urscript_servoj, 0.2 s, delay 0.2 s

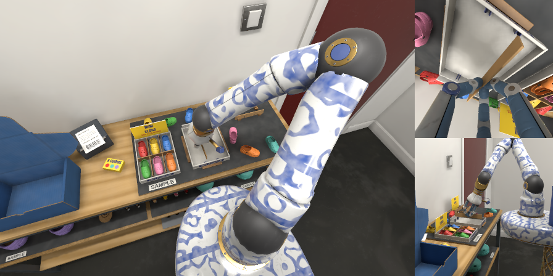R joints 56 40 72 142 -96 38 1, 440 33 76, 38 1 -92, -1 100 0, 0, tips 0 -10 146, 5 3 145, -6 4 146. Torso joints 540. Base. Head -17 56. Camera 8 130 732, 53 -16 -83, -29 -96 0
servoj([0.9819, 0.7007, 1.2574, 2.4719, -1.6822, 0.6714, 0.0103])
rq_move(255)
set_thumb([0.000, -0.010, 0.146])
set_index([0.005, 0.003, 0.145])
set_middle([-0.006, 0.004, 0.146])
set_torso([0.540])
set_base([0.000, 0.000, 0.0000])
set_head([-0.2988, 0.9778])

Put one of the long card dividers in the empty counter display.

servoj([0.9639, 0.7227, 1.2369, 2.4787, -1.7230, 0.6791, 0.0840])
set_thumb([0.000, 0.001, 0.140])
set_index([-0.007, -0.003, 0.138])
set_middle([0.007, -0.004, 0.137])
set_base([0.000, 0.000, -0.0001])
